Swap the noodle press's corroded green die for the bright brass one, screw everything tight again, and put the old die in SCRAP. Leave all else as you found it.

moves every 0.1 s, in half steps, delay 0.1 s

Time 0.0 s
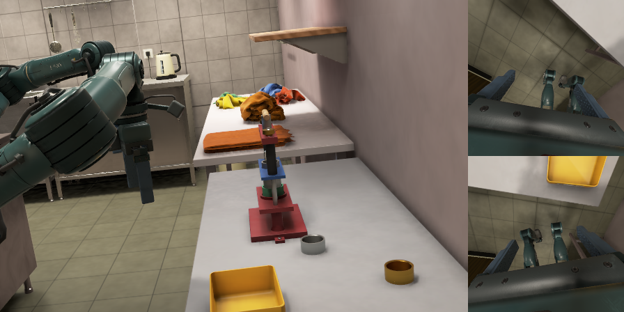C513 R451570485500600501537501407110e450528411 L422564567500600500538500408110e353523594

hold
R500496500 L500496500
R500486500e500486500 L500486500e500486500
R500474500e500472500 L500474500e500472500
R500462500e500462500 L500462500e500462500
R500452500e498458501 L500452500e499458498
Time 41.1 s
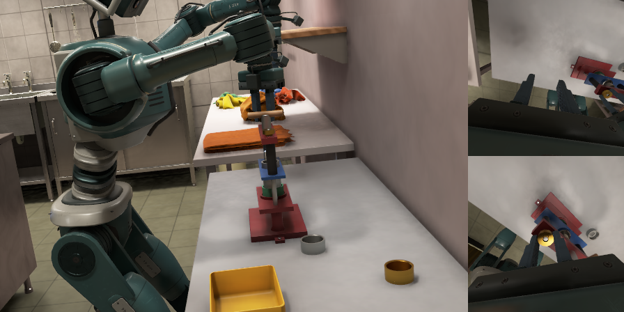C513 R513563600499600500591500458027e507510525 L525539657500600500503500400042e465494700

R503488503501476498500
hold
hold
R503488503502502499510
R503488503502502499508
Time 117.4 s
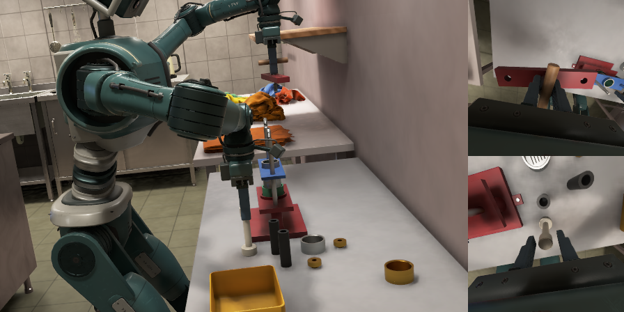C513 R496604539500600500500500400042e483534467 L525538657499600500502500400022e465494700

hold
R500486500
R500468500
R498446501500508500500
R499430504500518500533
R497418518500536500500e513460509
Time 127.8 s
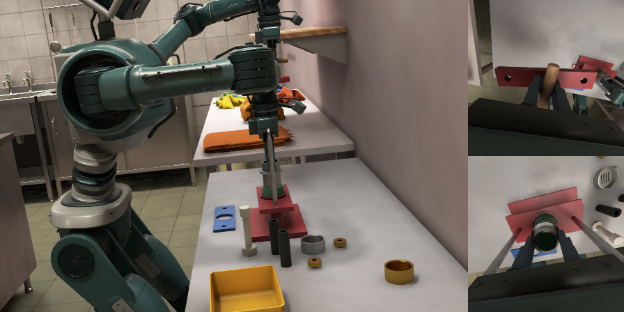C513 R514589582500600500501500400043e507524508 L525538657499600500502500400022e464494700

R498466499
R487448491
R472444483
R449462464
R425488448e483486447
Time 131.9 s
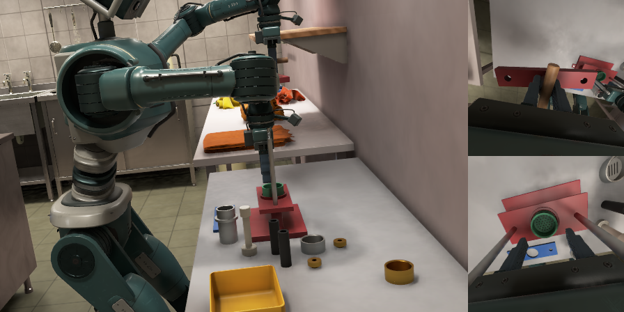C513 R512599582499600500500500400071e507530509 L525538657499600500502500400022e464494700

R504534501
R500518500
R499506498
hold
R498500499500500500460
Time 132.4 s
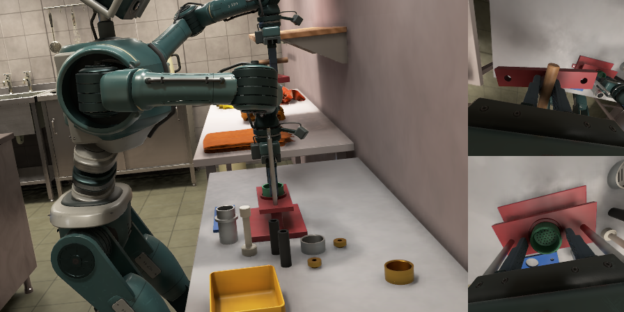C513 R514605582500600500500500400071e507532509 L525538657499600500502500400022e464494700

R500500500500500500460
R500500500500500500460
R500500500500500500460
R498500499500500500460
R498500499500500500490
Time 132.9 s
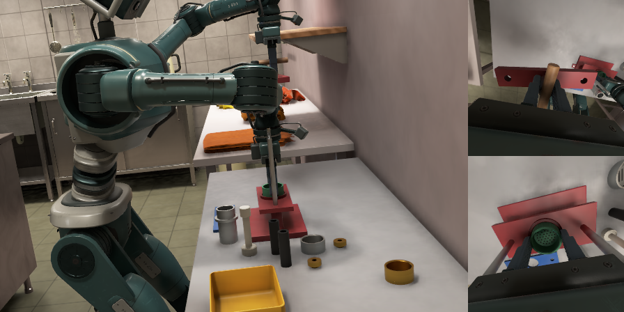C513 R514605582500600500500500400053e507532509 L525538657499600500502500400022e464494700

R498500499500500500490
R498500499500500500490
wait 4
R498484499
R498464499
R489432499
R477408498
R447428496
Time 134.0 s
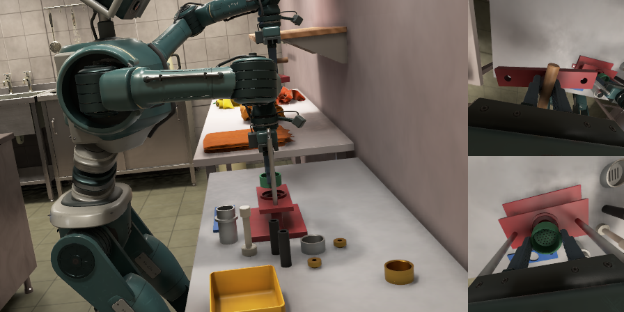C513 R511592582500600500501500400053e507526508 L525538657499600500502500400022e464494700

R423460484
R428484449e486484456
R450494416500502500500e474486420
R469500396
R480500391501504502500
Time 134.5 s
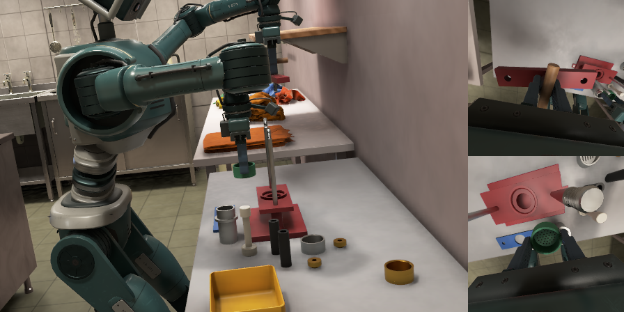C513 R496587566501600500500500400053e501521492 L525538657500600500502500400022e464494700

R486502392499506502500
R491500393498506501500
R494500390500506500500
R494500390500506500500
R497500391498506501500
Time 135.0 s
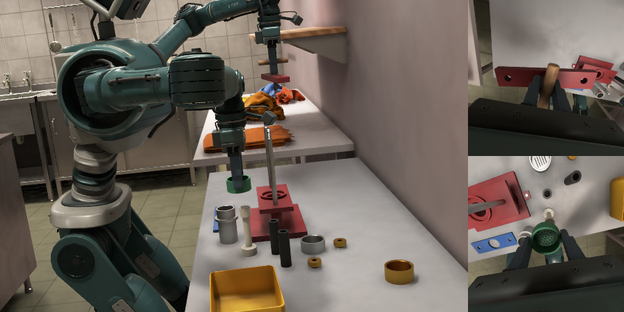C513 R493587536500600501494501400053e478523463 L525538657499600500502500400022e464494700

R499500392498506501500
R499502392500506500500
R499504390500506500500
R499506390498508501500
R499506392498508501500
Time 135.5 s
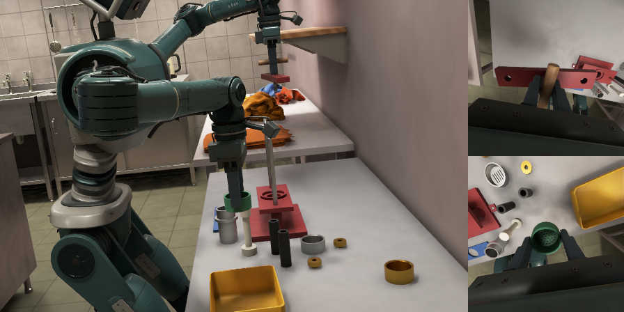C513 R493588507500600501488501401053e446526448 L525538657499600500502500400022e464494700

R499510392498506501500
R499518392500506500500
R500526394500506500500
R501534400498506501500e449510502 Le500500500
R501548415
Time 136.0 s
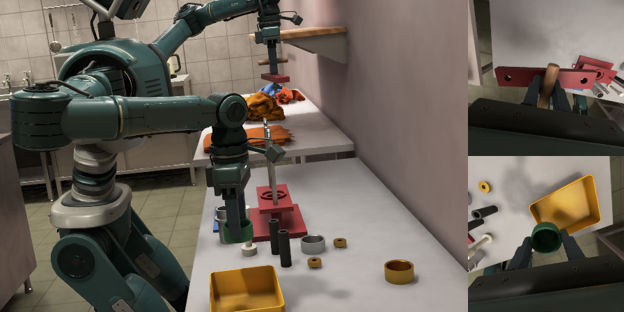C513 R493594478500600501482501402053e426528447 L525538657499600500502500400022e464494700

R500558432499504498500
R499552459
R499538482
R499520496
R500506500
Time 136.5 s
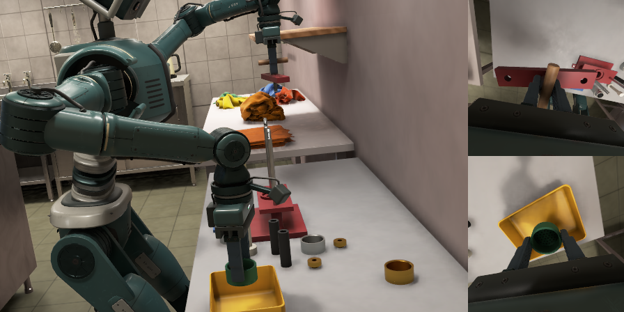C513 R493606468501600500481500402053e424529447 L525538657499600500502500400022e464494700

hold
hold
R504512505
R507530510499502502500
R505550509
R501560504500500500500
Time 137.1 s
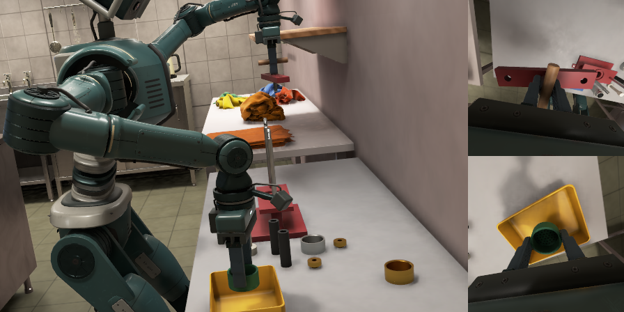C513 R494610469499600500480500402053e429529447 L525538657499600500502500400022e464494700

R500554500
R500540500
R498530501
R500524500500500500511
hold
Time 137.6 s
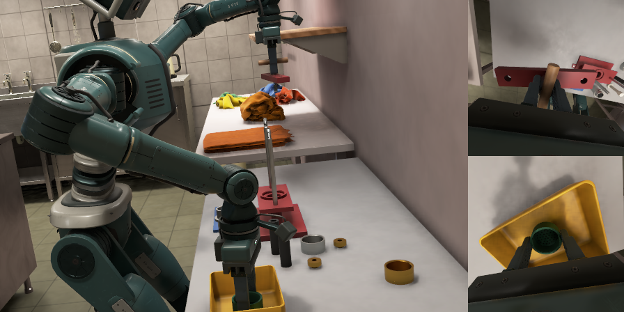C513 R494623470500600500480500402053e435529447 L525538657499600500502500400022e464494700

hold
R499502498
hold
R498500501
hold
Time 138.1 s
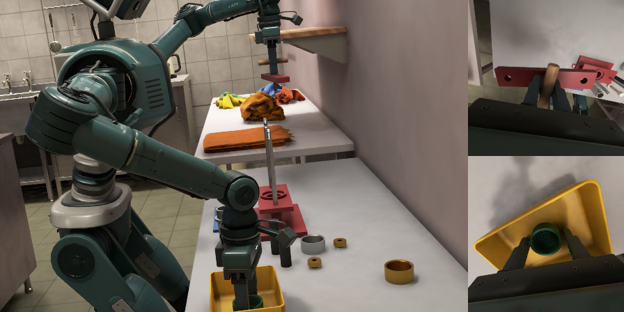C513 R494624470500600500480500402064e435529447 L525538657499600500502500400022e464494700

hold
hold
R500484500
R502468499
R502452499
R506442500
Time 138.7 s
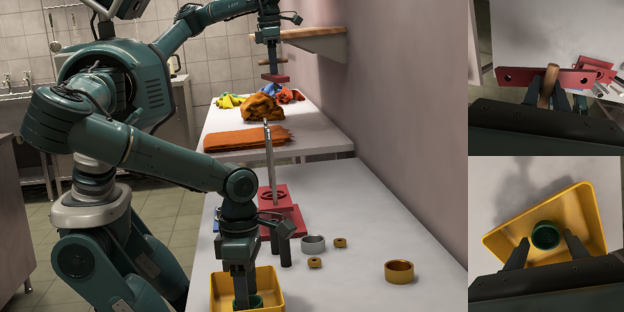C513 R494617469500600500480500402064e432529447 L525538657499600500502500400022e464494700

R532448510500504500500
R564464520500508500508
R587482528500512500500
R595492530500514500500e601496513
R597496529500516500500e603492519
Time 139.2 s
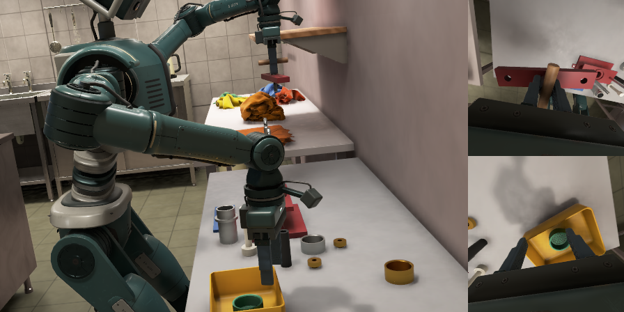C513 R512609475499600500472500404072e447528448 L525538657499600500502500400022e464494700

R597498529499516498500e599492528
R597500529499518498500
R597500529500518500500
R597502529500516500500
R598504531499516498500
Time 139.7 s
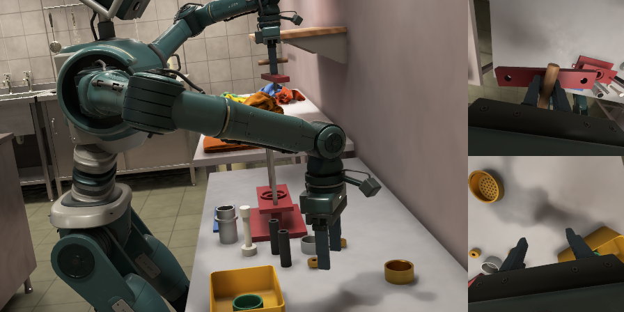C513 R538609483499600500457500410072e473528459 L525538657499600500502500400022e464494700

R597508529499516498500
R595512530499516498500
R589518527499514498500
R579522524499510498500
R554524514500506500500
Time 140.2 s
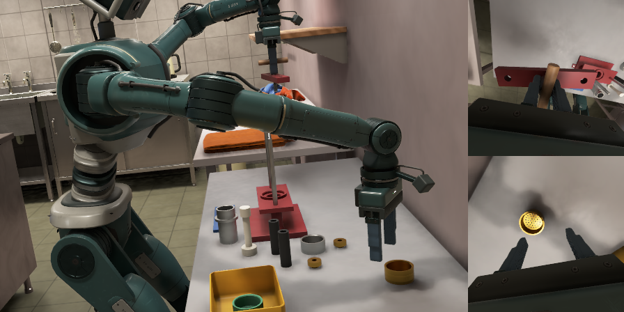C513 R563613491500600500445500416072e493534479 L525538657499600500502500400022e464494700

R529524507500504500500
R510516499498502499500
hold
hold
hold
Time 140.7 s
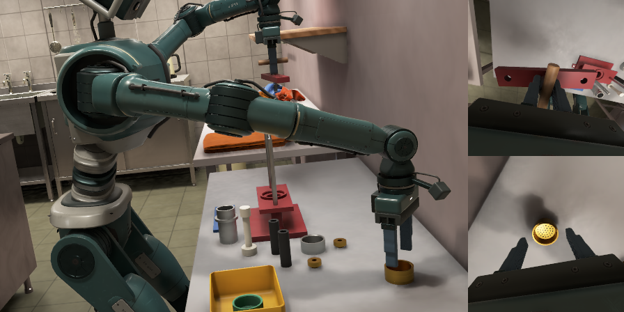C513 R567616492500600500444500417072e496537484 L525538657499600500502500400022e464494700

hold
R500500500
R501504502
R499512502
R499522502502500499500
R499530502
R498532501
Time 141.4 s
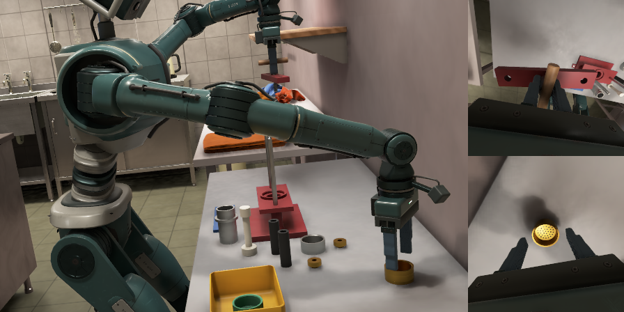C513 R567619492500600500443500417072e497540485 L525538657499600500502500400022e464494700

R500526500
R500516500
R500506500
hold
R498500501500500500460
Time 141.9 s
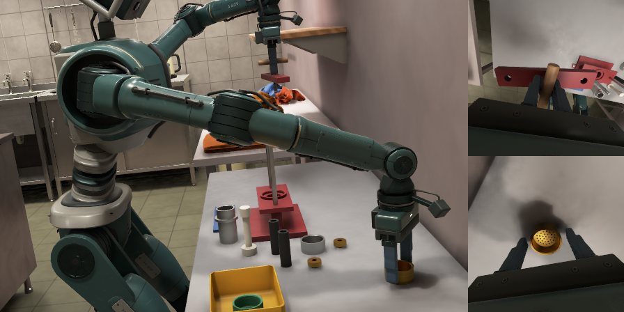C513 R567624492500600500444500417072e497542487 L525538657499600500502500400022e464494700

R498500501500500500460
R500500500500500500460
R500500500500500500460
R500500500500500500460
R499500498500500500490
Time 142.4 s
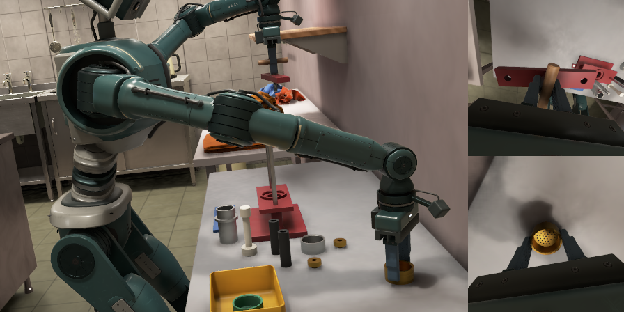C513 R567624493500600500444500417053e497542487 L525538657499600500502500400022e464494700

R499500498500500500490
R500500500500500500490
hold
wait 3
R500484500
R498464501
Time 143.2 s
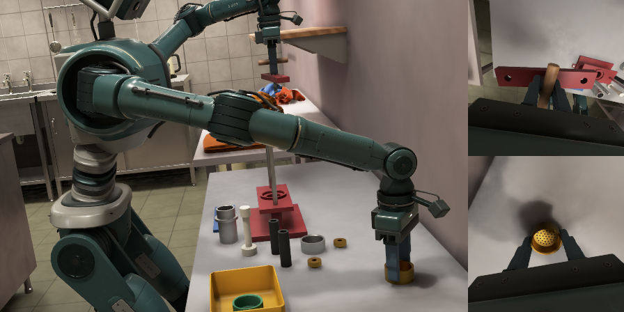C513 R567623493500600500444500417053e497541486 L525538657499600500502500400022e464494700

R498436509500494500500
R494418522500488500500
R488414547500486500500e492442479
R481426567500484500500
R478444585500480500500
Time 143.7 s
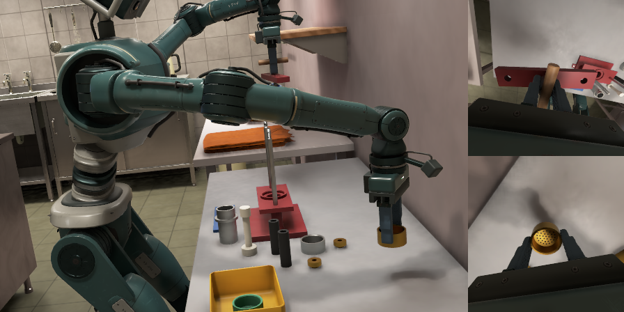C513 R564604502500600500452500412053e495529481 L525538657500600500502500400022e464494700

R476460594500478500500
R476470600500478500500
R475480603501478502500
R473488605501476502500
R473494605502476499500e521492538
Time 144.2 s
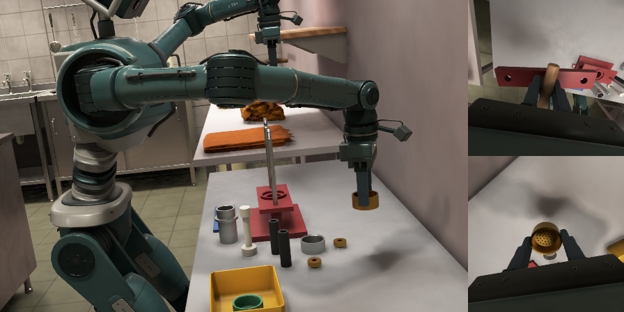C513 R557597529500600500472500404053e498525486 L525538657499600500502500400022e464494700

R473496603502478499500e522492544
R471498604500478500500e522496548
R468498602500478500500e523500554
R466498601500480500500e519496553
R461498600502482499500
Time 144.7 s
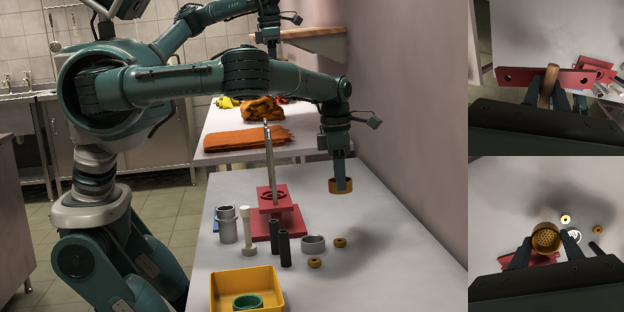C513 R550596554500600500491500400053e503524497 L525538657499600500502500400022e464494700

R455498598502486499500
R444498590500490500500
R433500581
R419500558
R408500534
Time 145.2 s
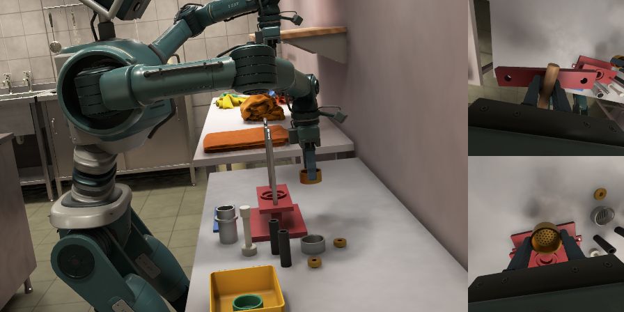C513 R532596580500600500500500400053e507523512 L525538658499600500502500400022e464494700

R408504513
R416510503
R442518502e499496498
R469522500e501506504
Re501504502
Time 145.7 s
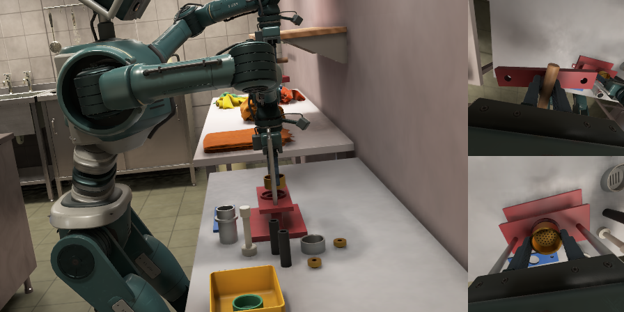C513 R514600582500600500500500400053e507522511 L525538657499600500502500400022e464494700

R498504499
hold
hold
hold
R498508501 Le499490502
R499518502500498500500
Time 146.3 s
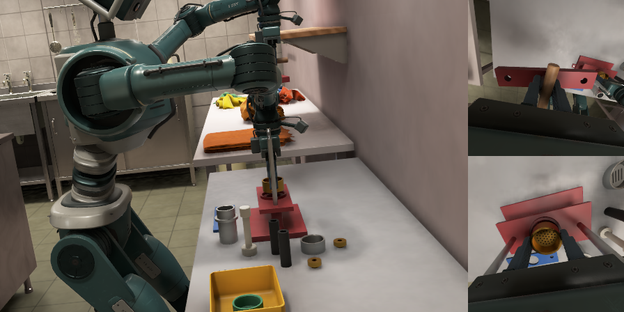C513 R514601582500600500500500400053e507523511 L525538657499600500502500400022e464494700

R499522502
R500522500
R500512500
hold
hold
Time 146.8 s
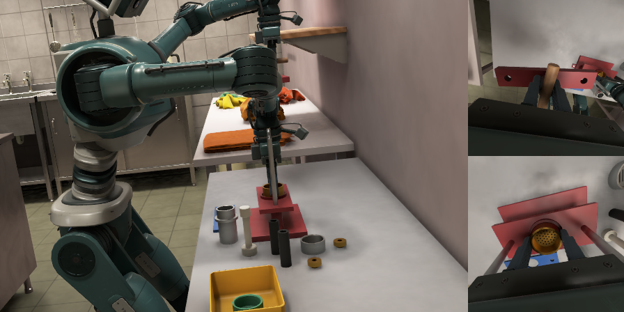C513 R514605582500600500501500400053e507524512 L525538657499600500502500400022e464493700

R499506498500500500516
hold
hold
hold
R500496500
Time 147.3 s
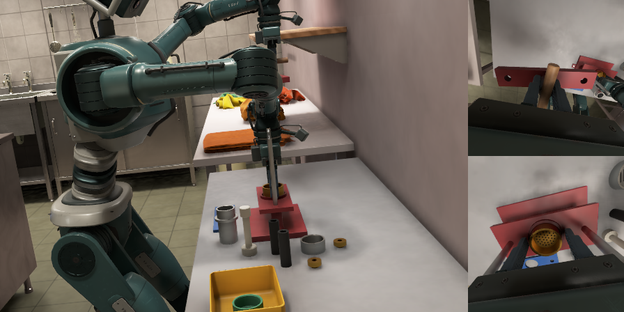C513 R514606582500600500501500400069e507525512 L525538657499600500502500400022e464493700

R500484500
R496472499
R475462499
R448458498500500500494
R424472494
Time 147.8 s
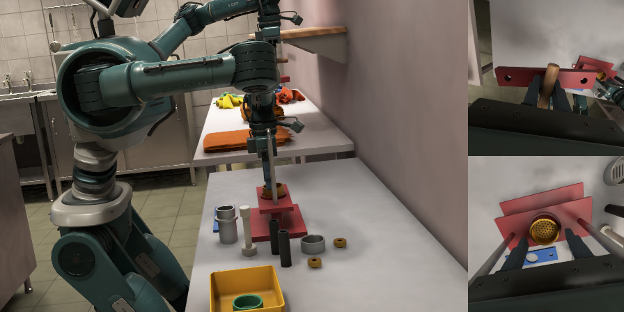C513 R508598582500600500501500400068e507520511 L525538657499600500502500400022e464493700

R410490483
R414500460
R427500437
R444504424e482488436
R457508427501502502500
